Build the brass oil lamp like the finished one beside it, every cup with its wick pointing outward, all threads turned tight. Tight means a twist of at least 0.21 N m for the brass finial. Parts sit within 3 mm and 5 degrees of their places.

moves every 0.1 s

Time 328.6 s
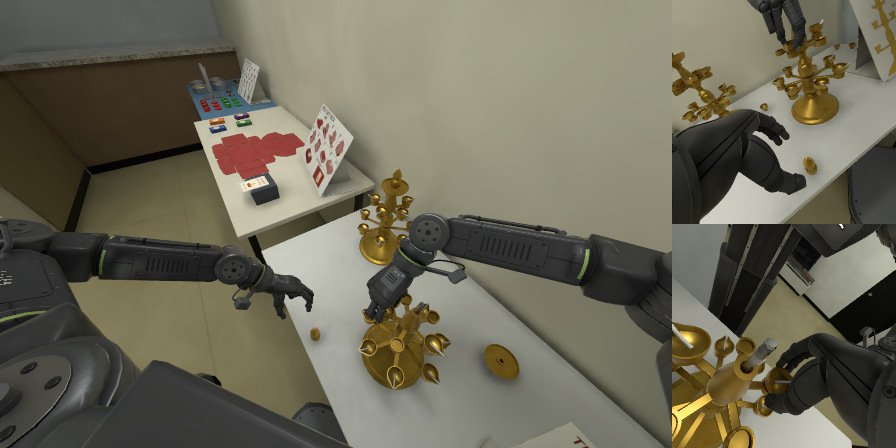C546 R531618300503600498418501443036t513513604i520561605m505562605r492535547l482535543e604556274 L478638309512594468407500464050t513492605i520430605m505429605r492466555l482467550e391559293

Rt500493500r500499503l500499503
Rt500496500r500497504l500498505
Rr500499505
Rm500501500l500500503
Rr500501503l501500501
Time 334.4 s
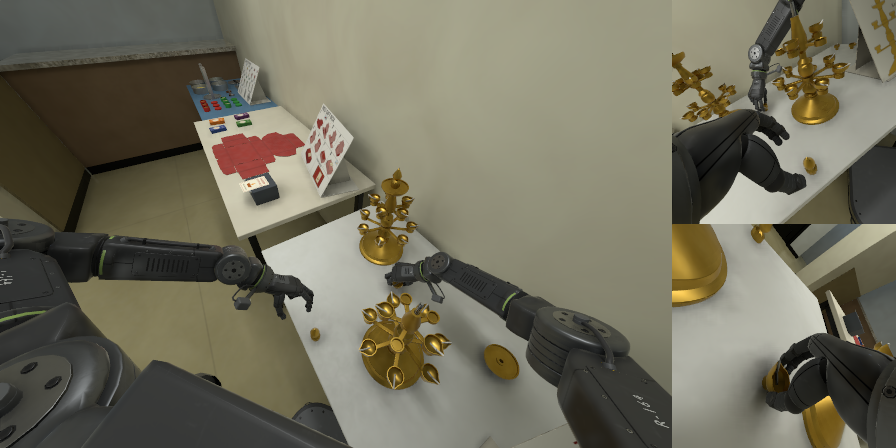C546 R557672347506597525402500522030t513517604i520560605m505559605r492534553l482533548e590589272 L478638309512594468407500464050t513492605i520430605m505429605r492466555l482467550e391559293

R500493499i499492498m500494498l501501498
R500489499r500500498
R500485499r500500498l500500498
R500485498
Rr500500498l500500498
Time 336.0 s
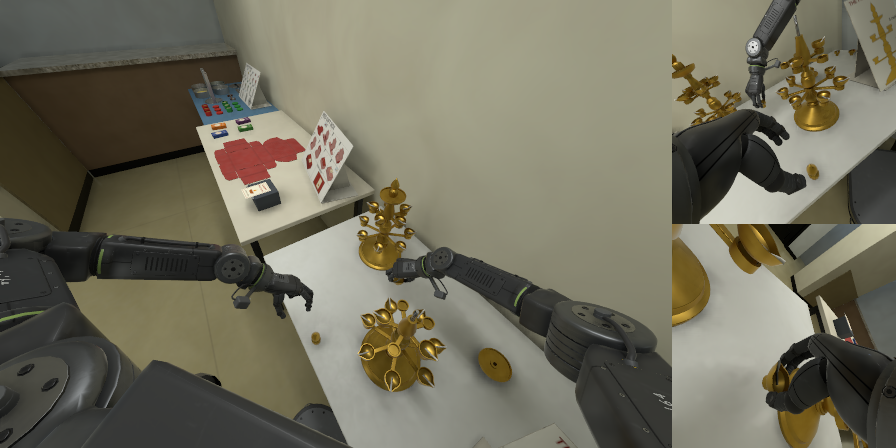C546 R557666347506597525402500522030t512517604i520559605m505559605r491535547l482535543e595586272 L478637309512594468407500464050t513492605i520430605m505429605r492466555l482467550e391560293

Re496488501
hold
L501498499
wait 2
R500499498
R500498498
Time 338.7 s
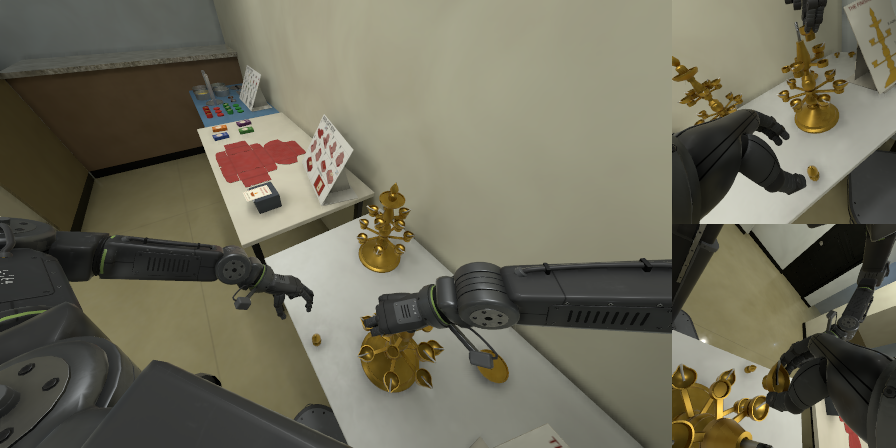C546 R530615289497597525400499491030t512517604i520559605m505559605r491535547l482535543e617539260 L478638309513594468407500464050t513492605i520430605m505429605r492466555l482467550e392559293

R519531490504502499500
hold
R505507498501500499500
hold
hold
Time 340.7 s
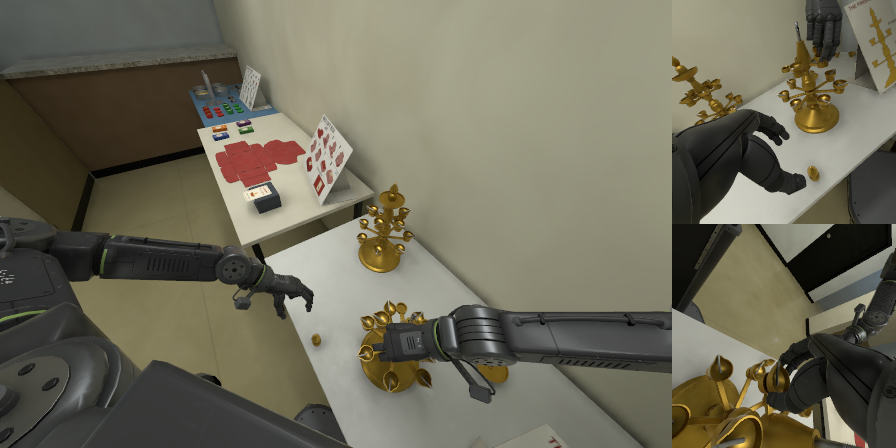C546 R534631284499596528400501492029t512517604i521559605m505559605r491536547l482535543e620553257 L478638309512594468407500464050t513492605i520430605m505429605r492466555l482467550e392559293

hold
hold
hold
R500501499
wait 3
Rt501508499i499496499m500496499
Rt500501500i500499500m500499500
Rt500499500i500501500m500501500
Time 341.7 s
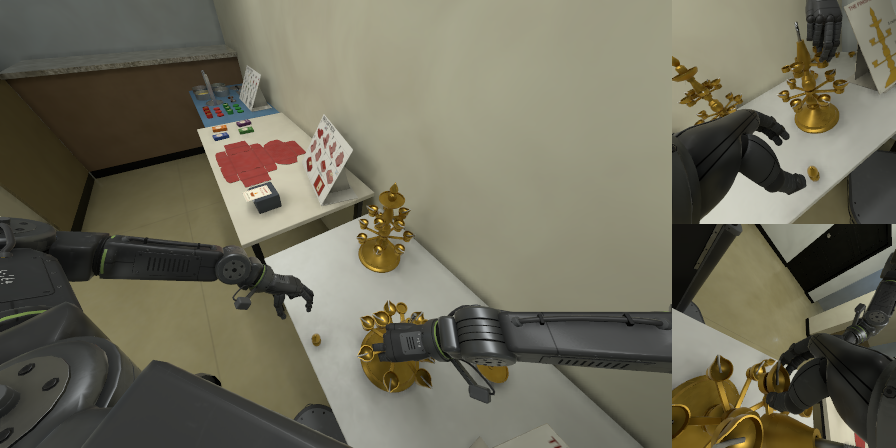C546 R534631284499596528400501492030t512516604i521559606m505559605r491536547l482535543e620553257 L478638309512594468407500464050t513492605i520430605m505429605r492466555l482467550e392559293

Rt500499500i500502500m500502500
Rt500498500i500502500m500502500
R500499499t500498500i500503500m500503500
R500499499t500493500i500509500m500508500r500499502l500499502
Ri500509500m500509500r500499503l500499503
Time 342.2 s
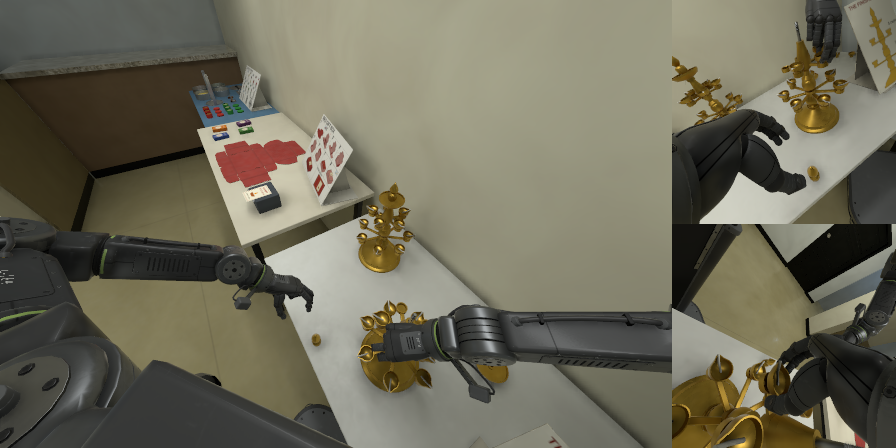C546 R534631284499596528400501492042t512511604i521566606m505566606r491535548l482535543e620553257 L478638309512594468407500464050t513492605i520430605m505429605r492466555l482467550e392559293

Rt501496500i499507500r500498506l501498505
Rm501503500r500500504l500499503
Rr500500502l500500503
Rr500500502l500500501
Rl500500501
Rl500500501
R500499499r500500502
R500498499
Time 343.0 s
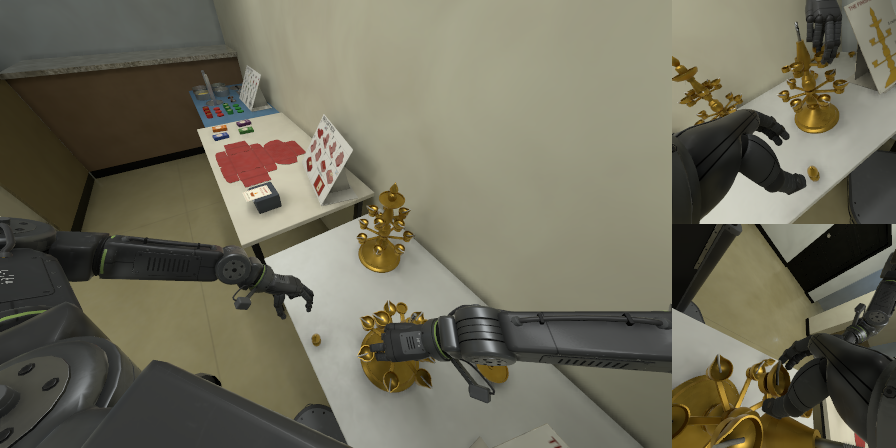C546 R534631285499596528400501492050t513508604i520571606m506570606r492534555l481534549e620553257 L478638309512594468407500464050t513492605i520430605m505429605r492466555l482467550e392559293

R500495499l501500501
R500488498
R504481498500502500500
R514473497500505500500l500499501
R528471497499511500500e521488459
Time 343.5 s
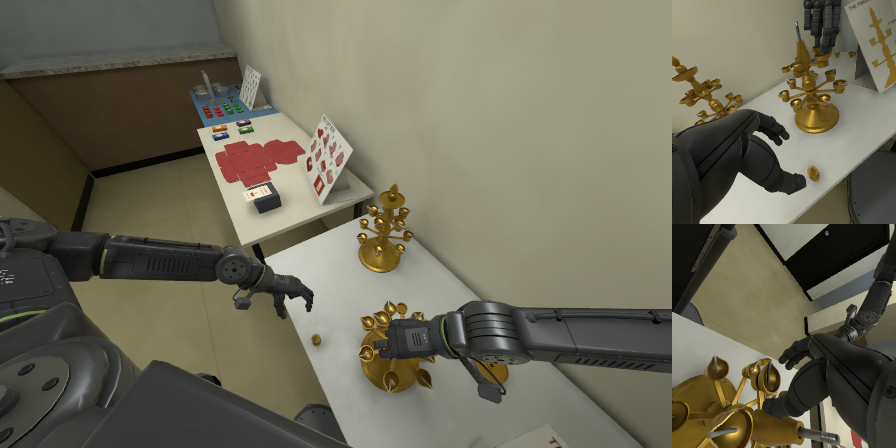C546 R536624284500596528400501495050t513508604i520571606m506570606r492534555l482533550e621549254 L478638309513594468407500464050t513492605i520430605m505429605r492466555l482467550e392559293

R543476498498516500500e528497440
R554484499498521500500e527506429
R560492501497524500500e522511427
R562498503497525500500
R563502504497526500500
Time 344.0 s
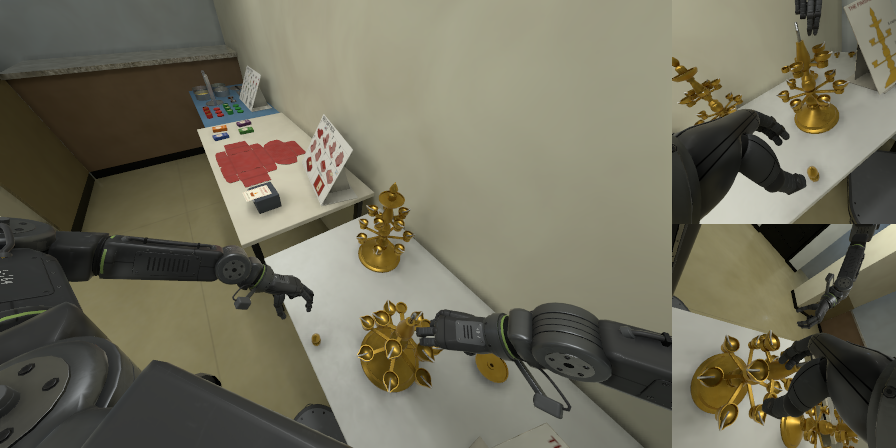C546 R558619285507597523403501524050t513508604i520571606m506570606r492534555l482533550e630550229 L478638309512594468407500464050t513492605i520430605m505429605r492466555l482467550e391559294

R563504506497526500500
R563506506497526501500
R563507506497526501500
R563509505497526501500
R562510504497526501500
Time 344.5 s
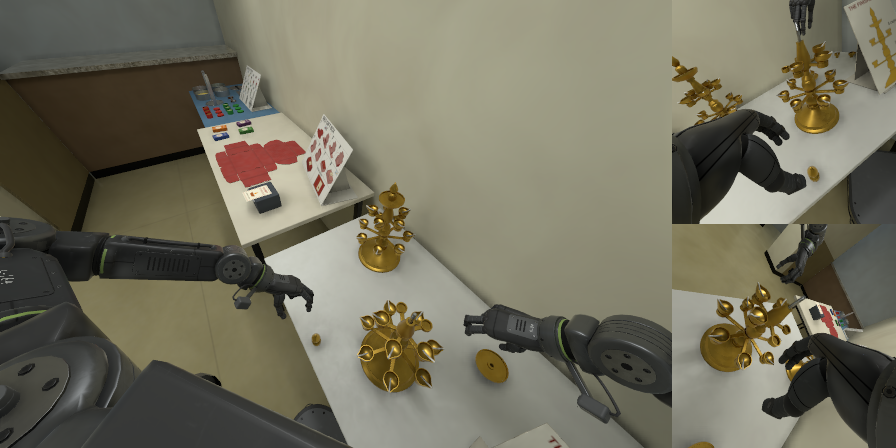C546 R583622287512598516418501557050t513508604i520571606m506570606r492534555l482533550e631553209 L478638309512594468407500464050t513492605i520430605m505429605r492466555l482467550e391559294

R561510504497526501500
R561511504497526501500
R560512503498526502500
R560513502498526502500
R559514500498526502500
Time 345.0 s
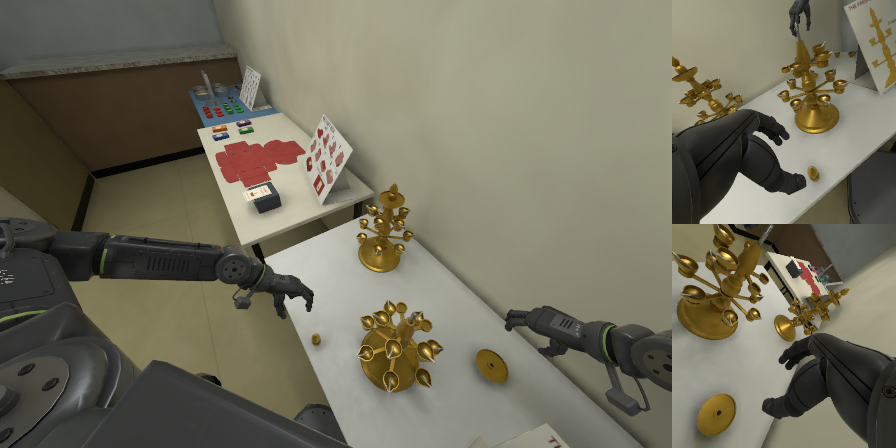C546 R608626288512599507443501582050t513508604i520571606m506570606r492534555l482533550e630554200 L478638309512594468407500464050t513492605i520430605m505429605r492466555l482467550e391559294

R559515499498526502500
R558516498498525502500
R558517496499525503500
R557518494499525503500
R556519491499526503500
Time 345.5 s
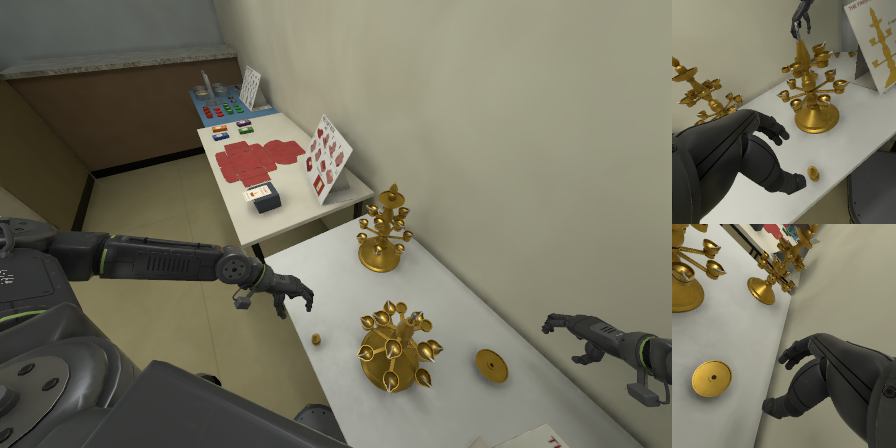C546 R631633287509600501475501597050t513508604i520571606m506570606r492534555l482533550e629555199 L478638309512594468407500464050t513492605i520430605m505429605r492466555l482467550e391559294

R554520488499526503500
R553522485499526503500
R551523482500526504500
R548524478500526504500
R545525474501525504500
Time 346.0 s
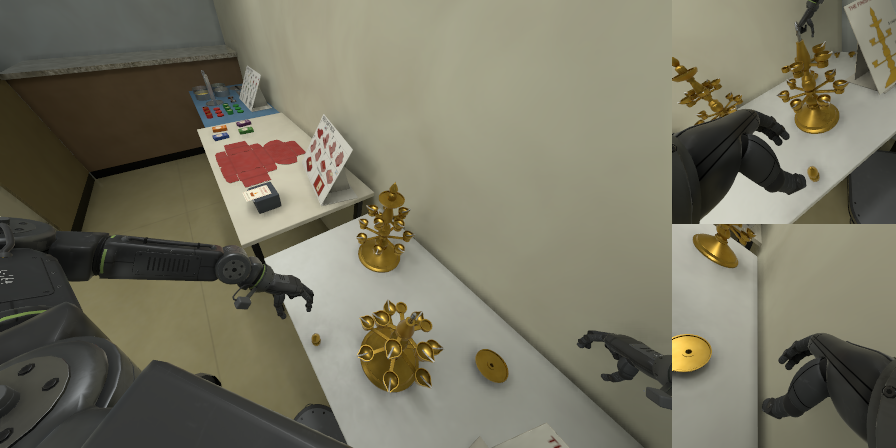C546 R651642280502600498511502599050t513508604i520571606m506570606r492534555l482533550e629556200 L478638309512594468407500464050t513492605i520430605m505429605r492466555l482467550e391559293

R541526469501525504500
R537527464501525504500
R531527460501526504500
R525527455502526504500
R519527452503525504500
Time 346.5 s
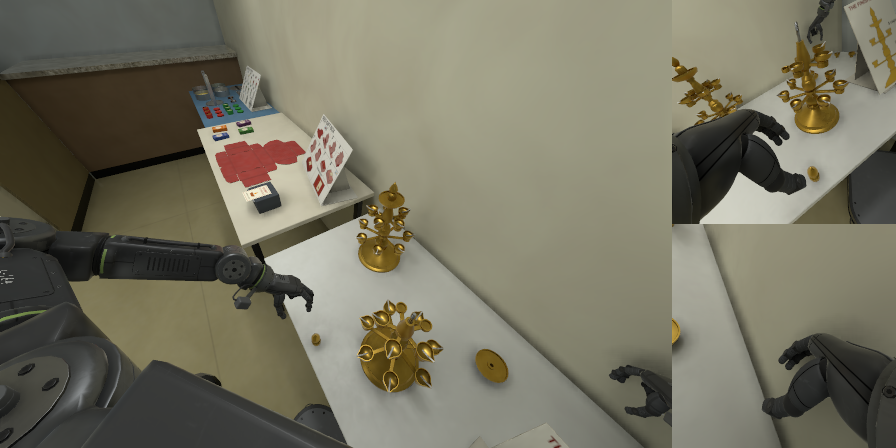C546 R664653265495600501544502590050t513508604i520571606m506570606r492534555l482533550e629557199 L478638309512594468407500464050t513492605i520430605m505429605r492466555l482467550e391559294

R513526450503525504500
R508525448503525504500
R503523447503525504500
R498522445504525504500
R494520446504525503500
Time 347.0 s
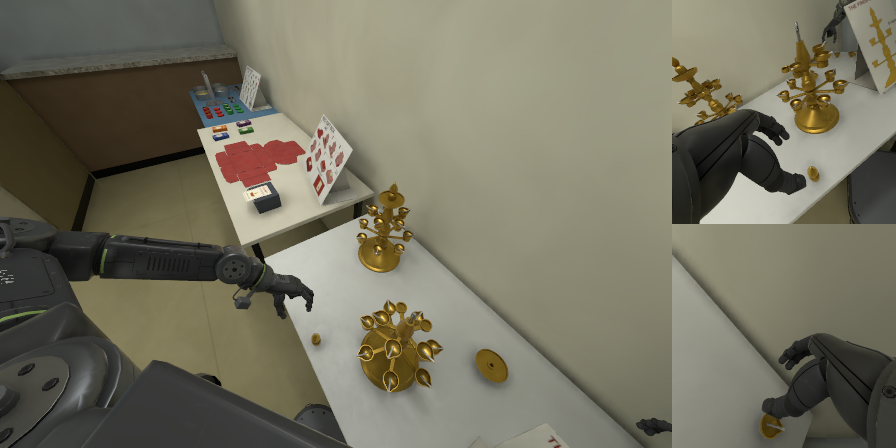C546 R666663245491599508572501569050t513508604i520571606m506570606r492534555l482533550e628557195 L478638309512594468407500464050t513492605i520430605m505429605r492466555l482467550e391559294

R490519445505525503500
R487518445505525503500
R484517446505525503500
R481516447505525503500
R479515448505525502500
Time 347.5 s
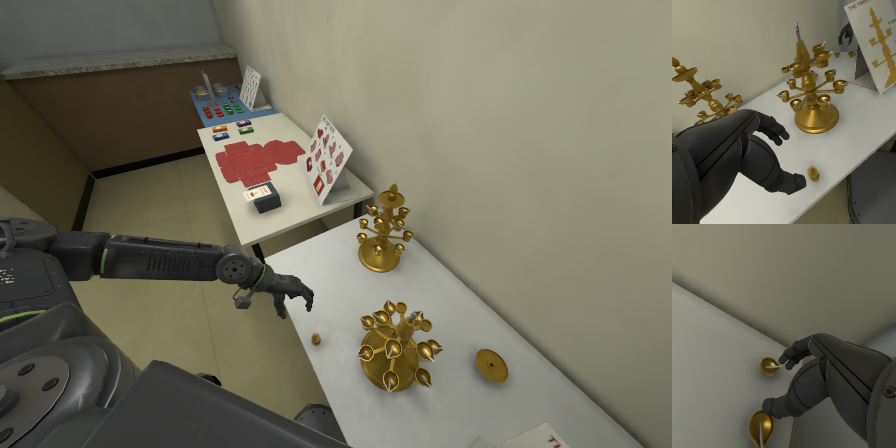C546 R660670224491598519592501540050t513508604i520571606m506570606r492534555l482533550e627557192 L478638309512594468407500464050t513492605i520430605m505429605r492466555l482467550e391559294

R478513451506524502500
R480510458505520501500
R487506472
R493503486501506500500
hold
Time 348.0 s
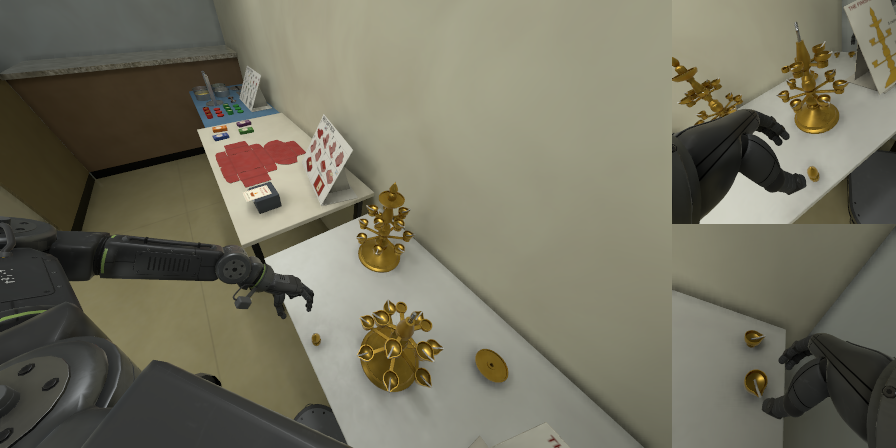C546 R654674212495597526598500520050t513508604i520571606m506570606r492534555l482533550e627559193 L478638310512594468407500464050t513492605i520430605m505429605r492466555l482467550e391559294

R498500499500501500500
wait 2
R500499499
hold
R500503502
R501513511
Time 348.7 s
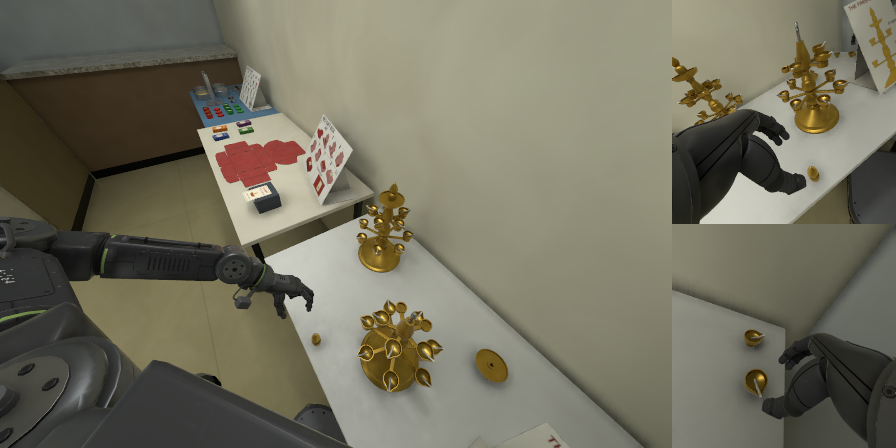C546 R654674212495596526598500519050t513508604i520571606m506570606r492534555l482533550e627559193 L478638310512594468407500464050t513492605i520430605m505429605r492466555l482467550e391559294

R501523518e502524520
R501530519
R499528515
R498519508
hold
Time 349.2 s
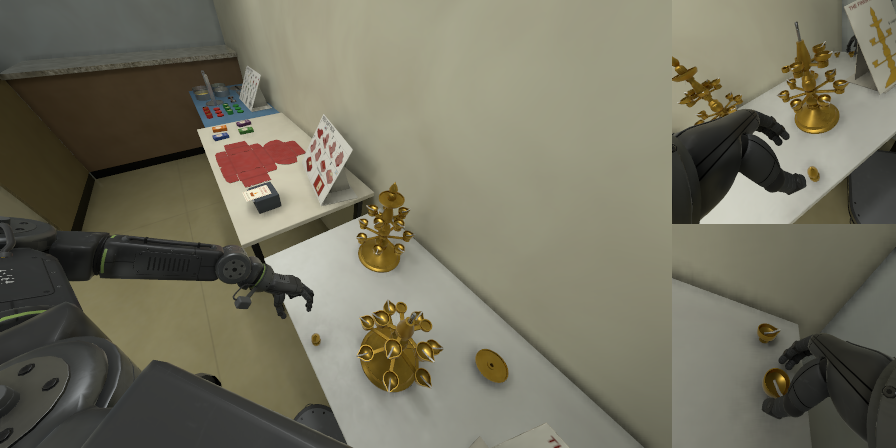C546 R655684218495596526598500519050t513508604i520571606m506570606r492534555l482533550e627569200 L478638309512594468407500464050t513492605i520430605m505429605r492466555l482467550e391559294

hold
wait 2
Rt500502500m500498500
Rt500505500i500496500m500495500
Rt500505500m500494500
Rt500505500i500496500m500494500
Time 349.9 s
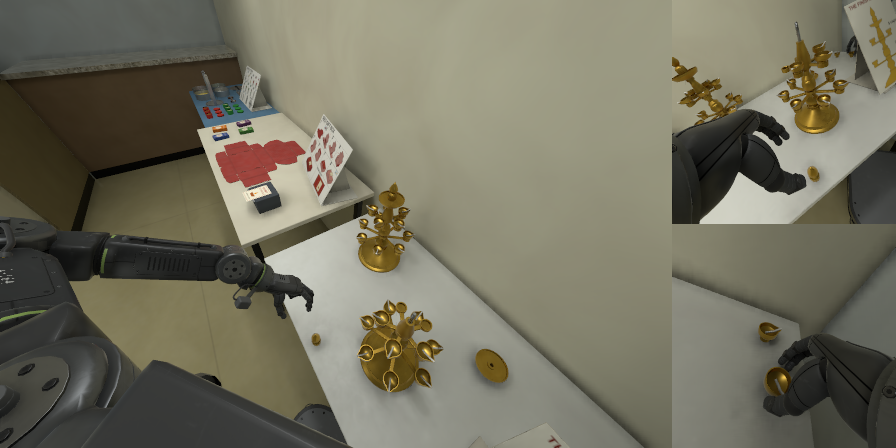C546 R655684218495597526598500519043t513512604i520568606m506566606r492534555l482533550e627570201 L478638309512594468407500464050t513492605i520430605m505429605r492466555l482467550e391559294

Rt500504500i500495500m500494500
Rt500504500i500495500m500494500
Rt500504500i500494500m500494500
Rt500499500i500494500m500499500
Ri500494500
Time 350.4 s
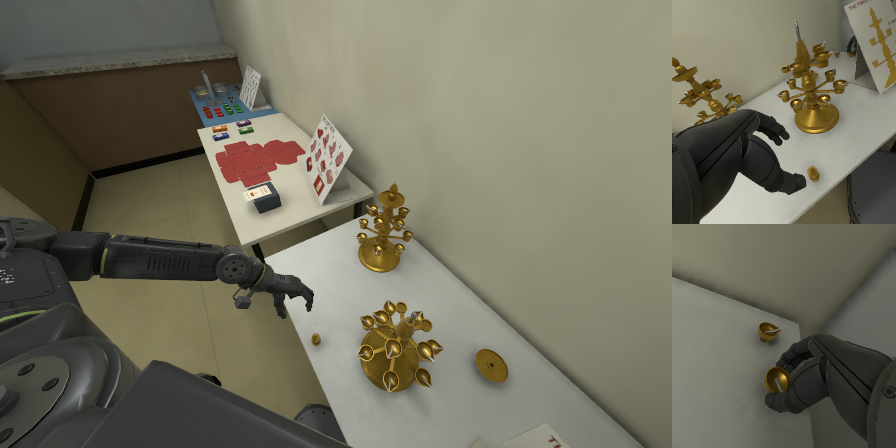C546 R655684218495597526598500519033t513515605i520560606m506560606r492534555l482533550e627570201 L478638309512594468407500464050t513492605i520430605m505429605r492466555l482467550e391559294

Ri500493500m500500499
Rt500506499i500498499m500496499
Rt501512499i499498499m500494499r500500498l501500498
Ri499498499m500495499
R500495499i499496499r500500497
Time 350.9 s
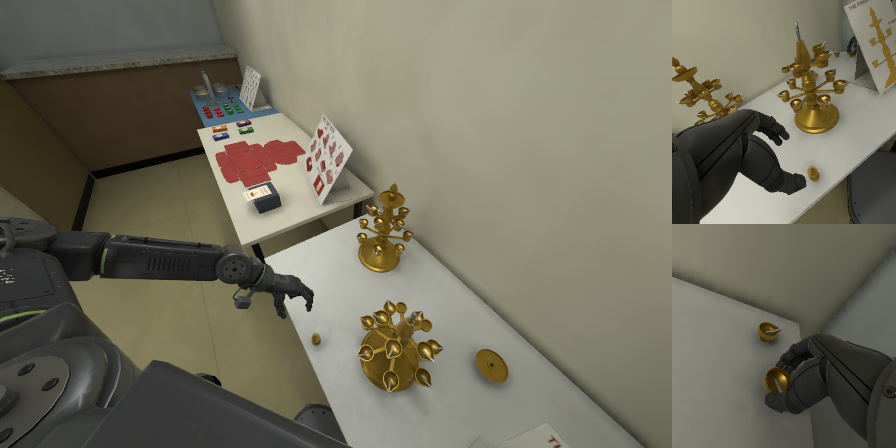C546 R655684218495597526598500519031t513515605i520559606m506558606r492534554l482533549e627570201 L478638309512594468407500464050t513492605i520430605m505429605r492466555l482467550e391559294

R500489500i500495499m500495498l501500498
R498484506500497500500t500509498r500500498
R495481514501493500500r500500498l500500498
R494483519501486499500
R493487518501481498500t501510499i499495499r500500498l500500498
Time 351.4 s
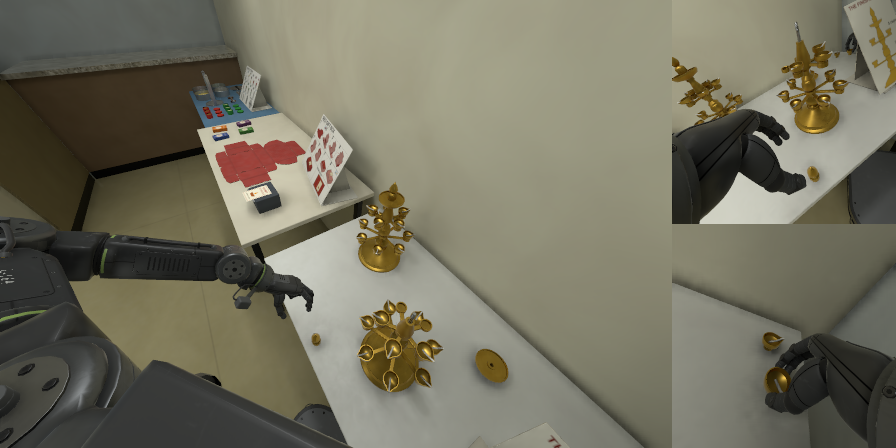C546 R654679222494596525597500525030t513515604i520558606m506558605r492534551l482533546e628565198 L478638309512594468407500464050t513492605i520430605m505429605r492466555l482467550e391559294

R493490516501477498500
R493492515502475499500r500500498l500501498
R493492514502475499500t501511498m499495499r500501498
R492492513502475499500t501512497m499494498
R491492513502475499500t501514497i499494498m499493498l500501499
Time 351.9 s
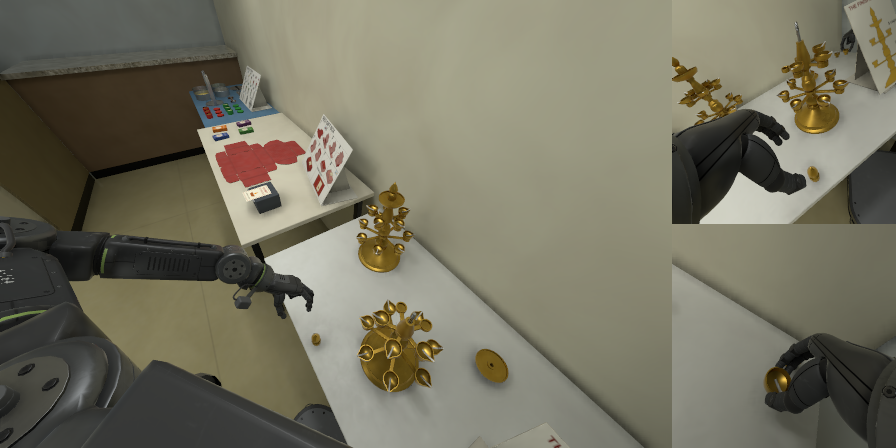C546 R651676228487596524583497556030t513516605i520558606m505558605r492535548l482534544e628563196 L478638309512594468407500464050t513492605i520430605m505429605r492466555l482467550e391559294

R490492513502475499500m500493498r500501499
R490492513502475499500t501513498l500501499
R490491514502475499500
R490491514502474499500
R489491514502474499500
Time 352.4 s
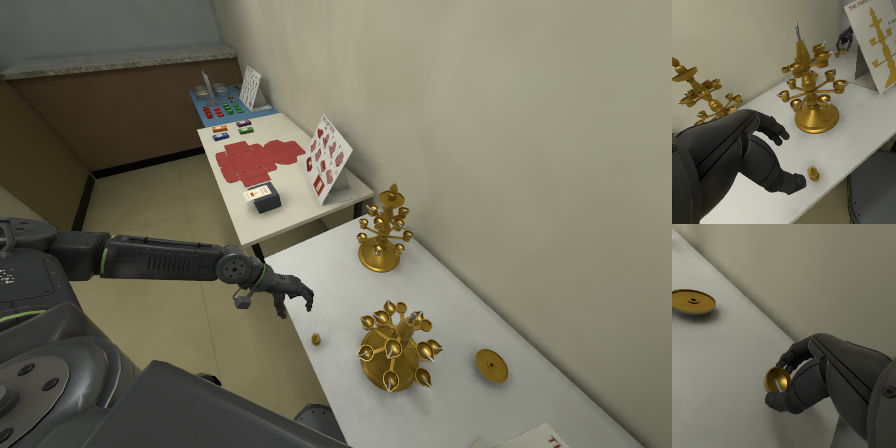C546 R647673234481596521559494581030t513516604i520558605m505558605r492536548l482535543e628562196 L478638309512594468407500464050t513492605i520430605m505429605r492466555l482467550e391559294

R488491513502474500500
R488490514501475500500
R488489514501475500500
R487489514501475500500
R486489515501475500500
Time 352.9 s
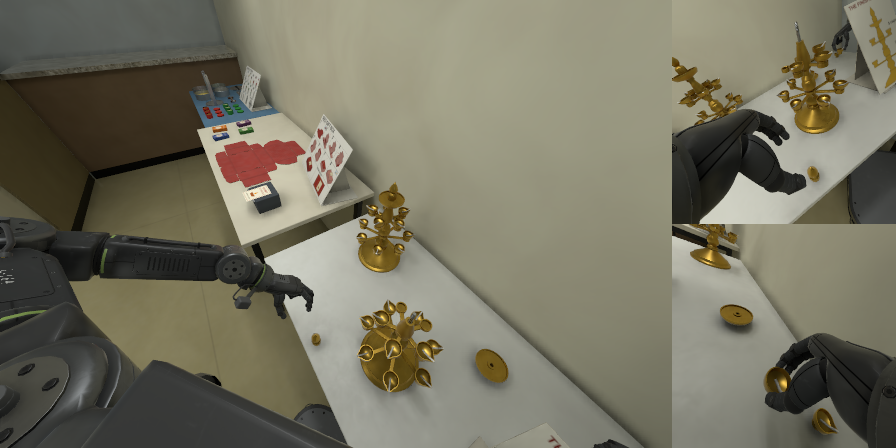C546 R642669240475596514527492596030t513516605i520558605m505558605r492536548l482535543e628561196 L478638309512594468407500464050t513492605i520430605m505429605r492466555l482467550e391559294

R485489515501474500500
R485488516501474500500
R484487516501474500500
R482486517501475501500
R481485518500475501500
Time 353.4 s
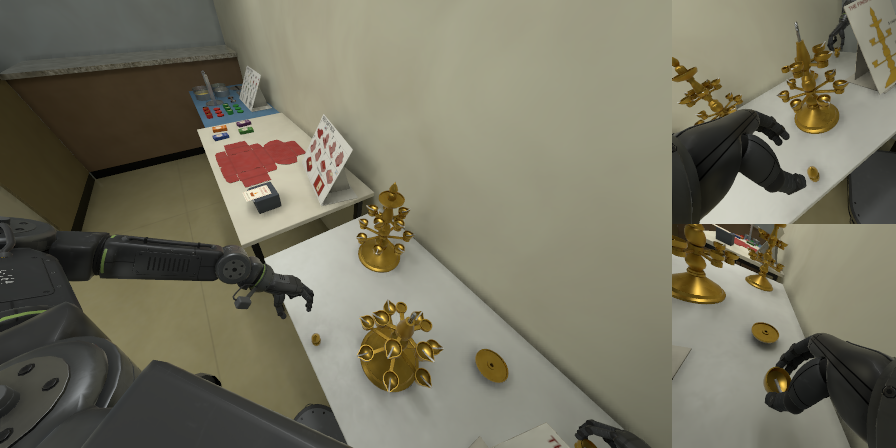C546 R636664246472596506492491599030t513516605i520558605m505558605r492536548l482535543e628560198 L478638309512594468407500464050t513492605i520430605m505429605r492466555l482467550e391559294

R479484519500475500500
R478484519500474500500
R476482521500474500500
R474480522499474500500
R470478525499475499500
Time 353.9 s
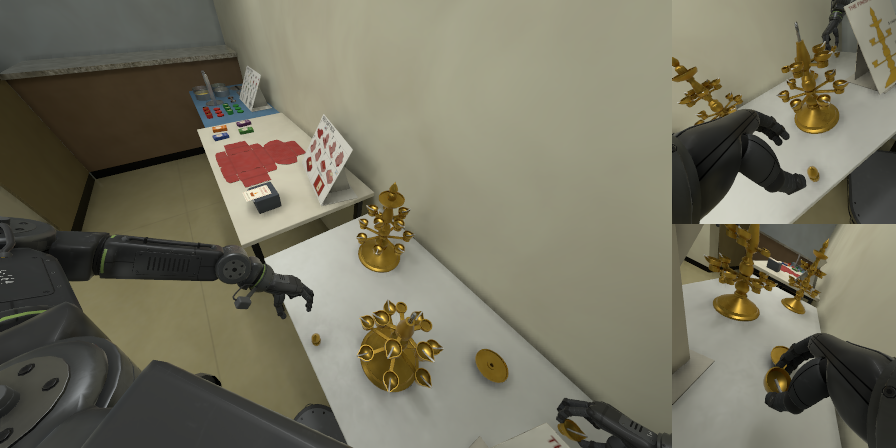C546 R627658254471596496458491590030t513516605i520558605m505558605r492536548l482535543e629559200 L478638309512594468407500464050t513492605i520430605m505429605r492466555l482467550e391559294

R466476527499475498500
R461472530499475498500
R456469533498475498500
R452466536498477498500t500512498i499495499r499501499
R449465537498479497500t500510498m500494498
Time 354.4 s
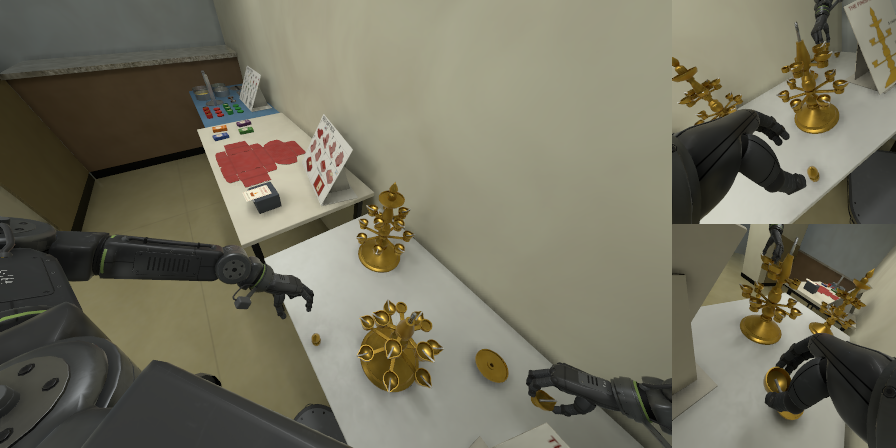C546 R612647267477596484429495570030t513515605i520558605m505558605r492536547l482535543e630559205 L478638309512594468407500464050t513492605i520430605m505429605r492466555l482467550e391559294

R447464537499482497500t500512498
R445464537499485498500t500509498i500496499m500495498
R444465536500488498500e502494536
R444466536500491499500
R444468535500493499500t500511499i499496500
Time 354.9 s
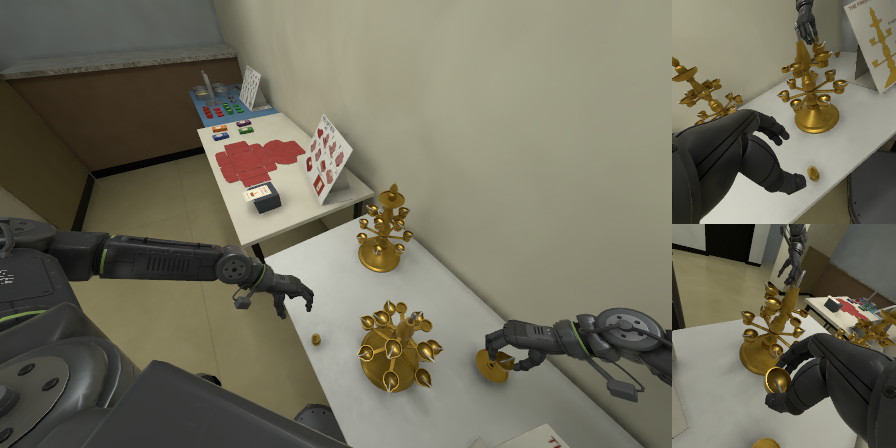C546 R591633282485596479416498554030t513515604i520558605m505558605r491536547l482535543e631557217 L478638309512594468407500464050t513492605i520430605m505429605r492466555l482467550e391559293

R443469535500494499500
R442472535
R441474535500497500500
R444483533t501512498i499494499m500493498
R450491530t501513497i499494498
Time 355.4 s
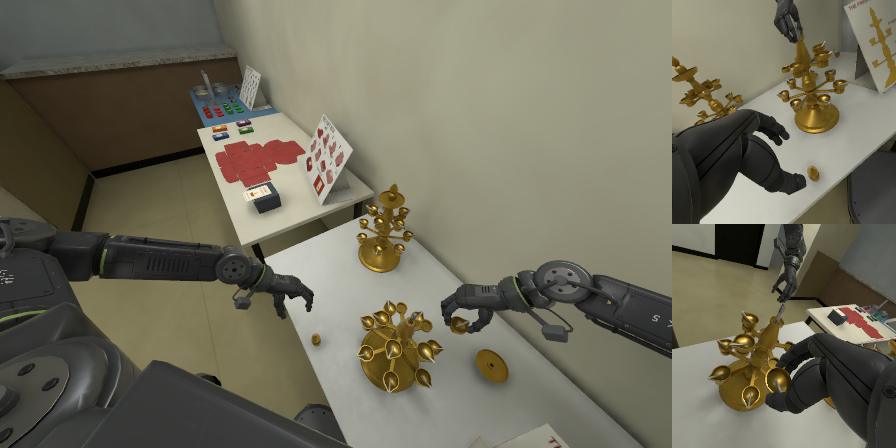C546 R568623296487596477413500549030t512515605i520558606m505558605r491536547l482535543e628555237 L478638309512594468407500464050t513492605i520430605m505429605r492466555l482467550e391559293

R465497521
R480499511
hold
Rt501509498i500496499m500495498
hold
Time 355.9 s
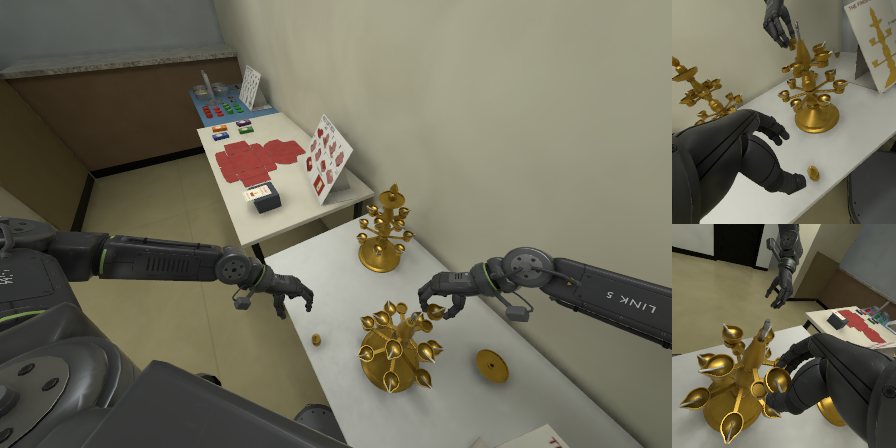C546 R559622302487596477413500549030t512515604i520558605m505558605r491536547l482535543e626555245 L478638309512594468407500464050t513492605i520430605m505429605r492466555l482467550e391559293

Rt501509499
R499502498501499500500t501510499
R496508493503500499500
R494513490505500498500e501500498
R494516489e500500500
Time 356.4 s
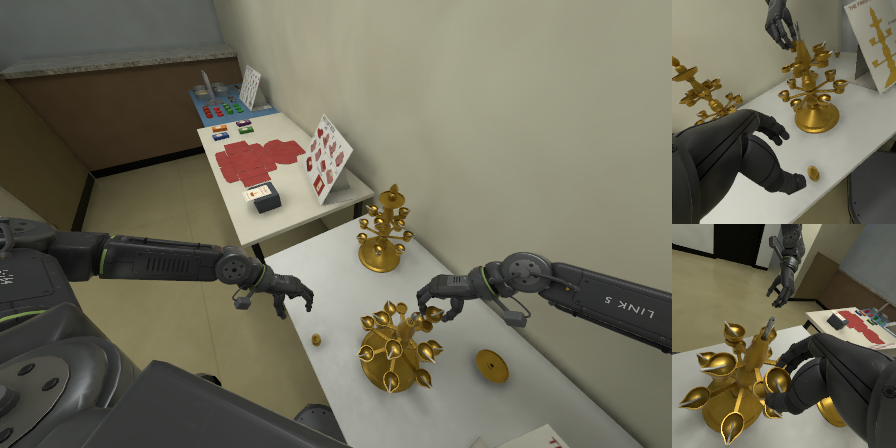C546 R558624301488597480413499549030t513515604i520558605m505558605r491536547l482535543e626555245 L478638309512594468407500464050t513492605i520430605m505429605r492466555l482467550e391559293

R496515491503500499500e499501502
R497512495e499504502
R499510498
R500508499
R500506499
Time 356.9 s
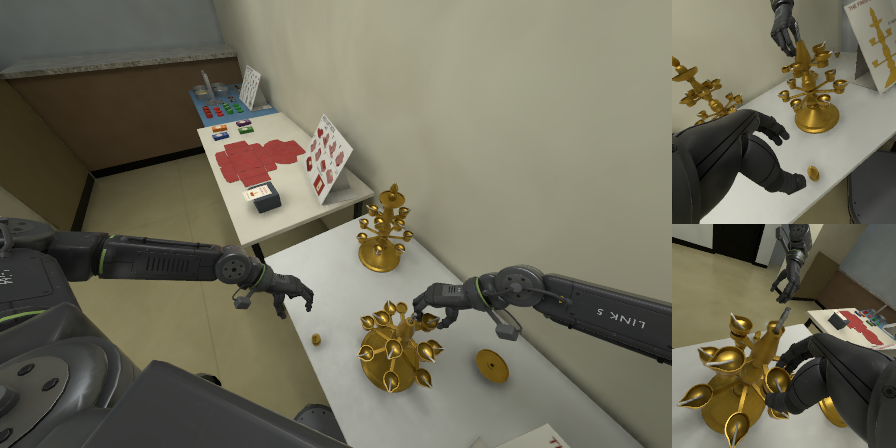C546 R557629299489598482413499549030t513515604i520558605m505558605r491536547l482535543e625556245 L478638309512594468407500464050t513492605i520430605m505429605r492466555l482467550e391559293

R500504498
hold
hold
Rt501509499
Rt500504500i500499500m500498500
R500500499t500499500i500501500m500501500
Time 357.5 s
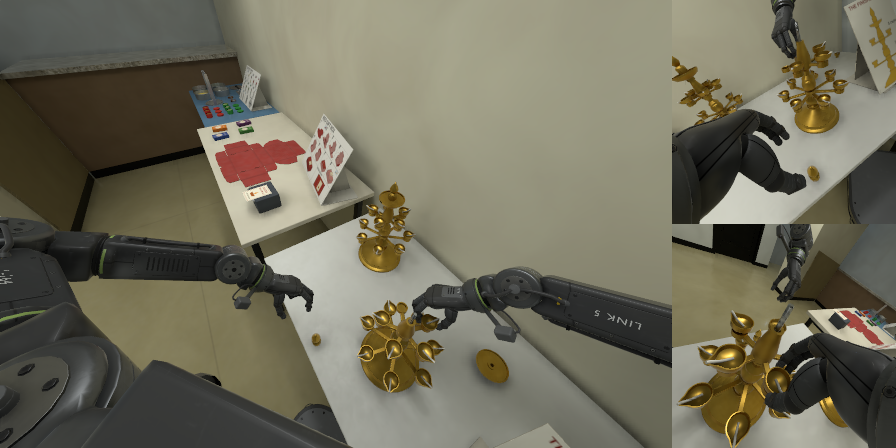C546 R557630299489598482413499549031t513515605i520558605m505558605r491536547l482535543e625556245 L478638309512594468407500464050t513492605i520430605m505429605r492466555l482467550e391559293

Rt500499500
Rt500498500i500502500m500502500
Rt500498500i500502500m500502500
Rt500496500i500505500m500505500
Rt500493500i500510500m500510500r500500501l500499503
Rt500496500r500498505
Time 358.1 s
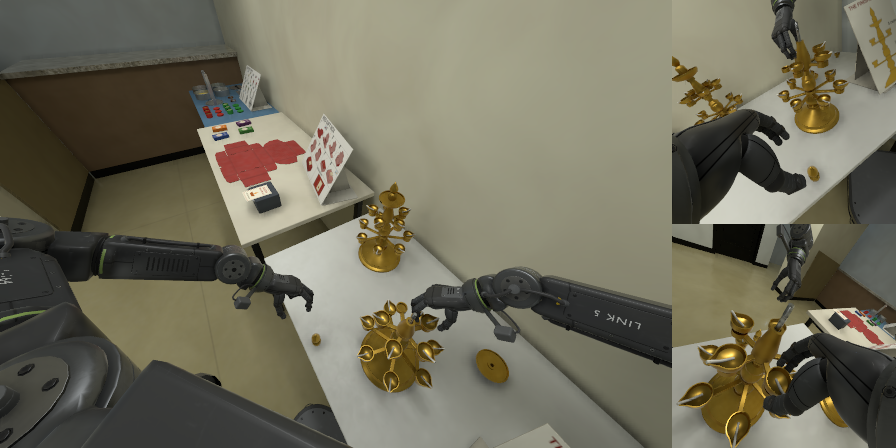C546 R557630299489598482413499549042t513510605i520565605m506565605r491536547l482535543e625556245 L478638309512594468407500464050t513492605i520430605m505429605r492466555l482467550e391559293

Rr500499504l501498505
Rr500498505l500500503
Rm500501500r500499504l500500502
Rl500500501
Rl501500501
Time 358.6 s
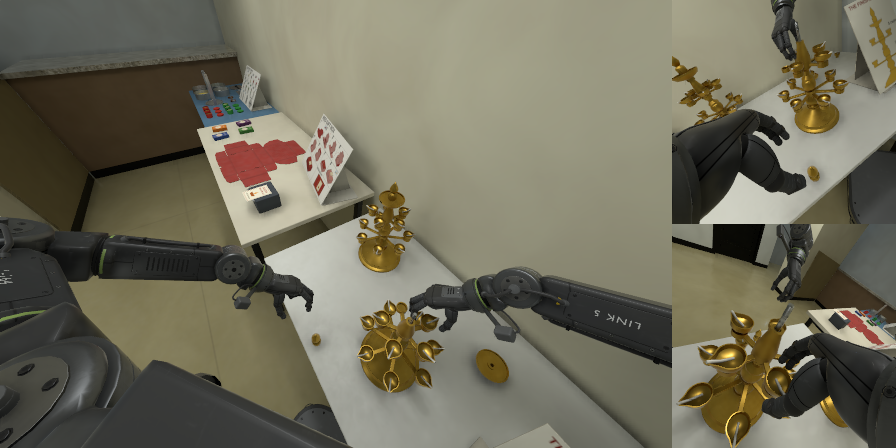C546 R557630299489598482413499549050t513508605i520570605m506570605r491534554l482533549e625556245 L478638309512594468407500464050t513492605i520430605m505429605r492466555l482467550e391559293

Rr500500501l501500501
R500498499
R500497499l500500501
R500491499r500500501
R501485499
R510478503500502500500
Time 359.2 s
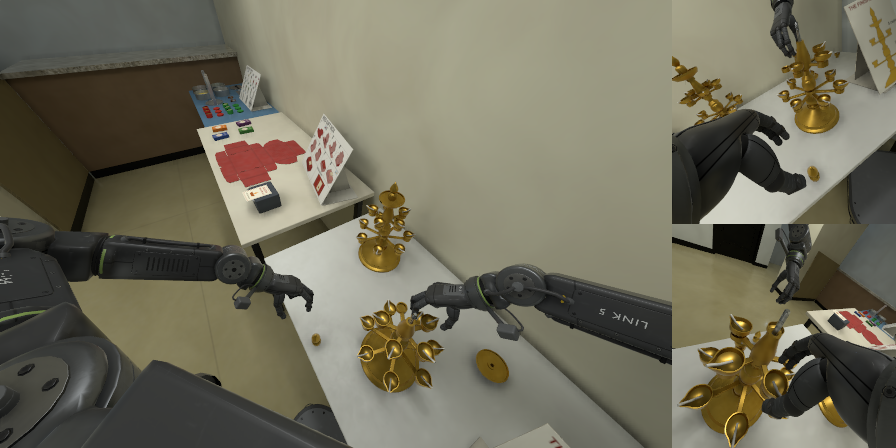C546 R557627299489598482413499549050t513508605i520570605m506570605r491534556l482533550e626555245 L478638309512594468407500464050t513492605i520430605m505429605r492466555l482467550e391559293

R523475507499504501500
R542482508498509501500
R558494506498513502500
R568509499498516503500
R571519491498518504500
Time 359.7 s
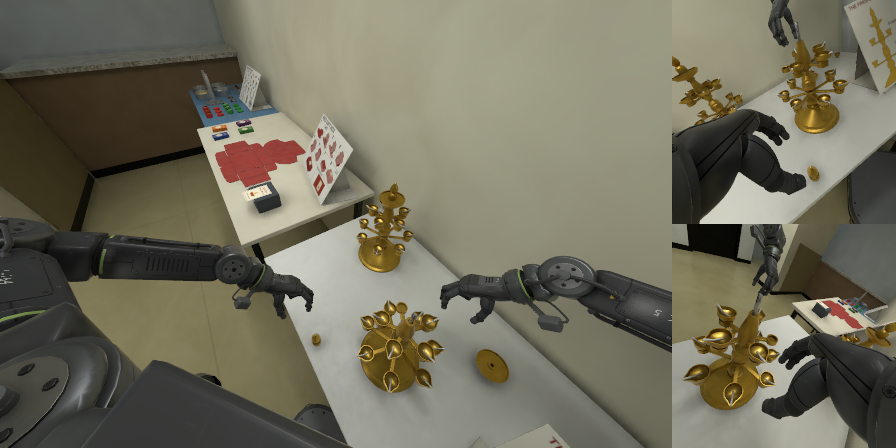C546 R576624301483597482421498561050t513508605i520570605m506570605r491534556l482533550e629554235 L478638309513594468407500464050t513492605i520430605m505429605r492466555l482467550e391559293

R570526484498518503500
R567530479498519503500
R564533474498520503500
R562535470499520503500
R561535467499521502500
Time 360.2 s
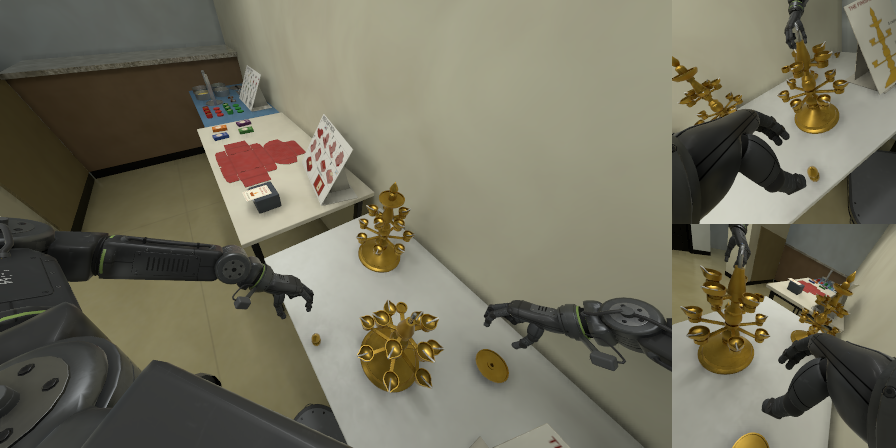C546 R602636293473595485440495580050t513508605i520570605m506570605r491534556l482533550e631559219 L478638309512594468407500464050t513492605i520430605m505429605r492466555l482467550e391559293

R559535465499522501500
R558535463500523500500
R556535461500524500500
R555534459500525499500
R554533457500525498500
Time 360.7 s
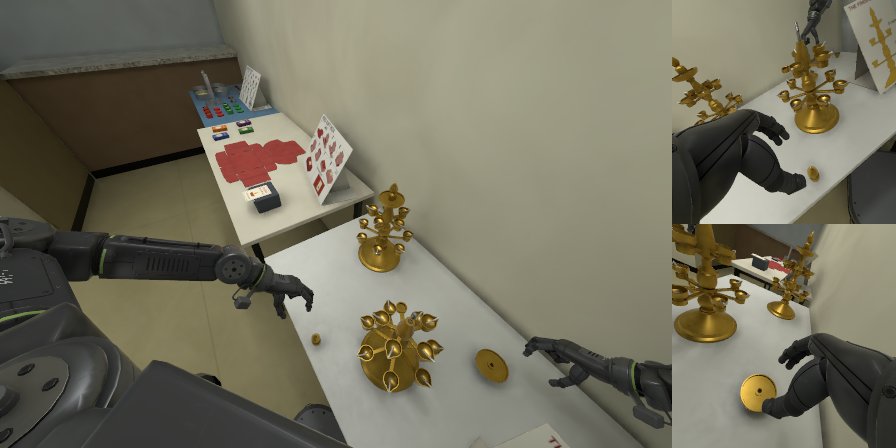C546 R625650278468595495470495595050t513508605i520570605m506571605r491534556l482533550e630561208 L478638309512594468407500464050t513492605i520430605m505429605r492466555l482467550e391559293

R552531456500525496500
R550530456501525495500
R548528456500526494500
R545526456499526493500
R543523457498525492500
